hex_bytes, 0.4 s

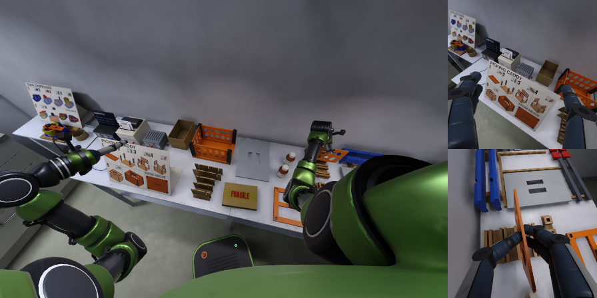R 613 696 495, 59 76 -29, -32 -11 -94, 0, tips 0 -7 144, 12 7 146, -12 7 146. L -442 433 321, -21 54 82, 97 0 24, 126, tips 0 75 145, 12 -74 147, -12 -74 147. Base. Camera 899, 0 81 58, 100 0 0

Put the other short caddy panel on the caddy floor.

8A48BA3F28F282F6D4FFF800800800800800800800800800801804801800800800000800800800800800800800800800800800800
